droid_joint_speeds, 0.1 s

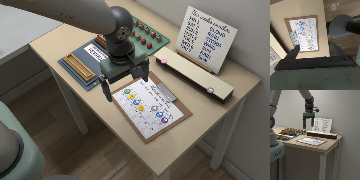R joints 35 14 16 120 -5 46 -95, 426 -141 936, 0 0 -100, -99 16 0, 110. Torso joints 470. Camera 152 -555 1548, 36 50 -79, 74 -67 -9

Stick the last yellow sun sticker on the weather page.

done
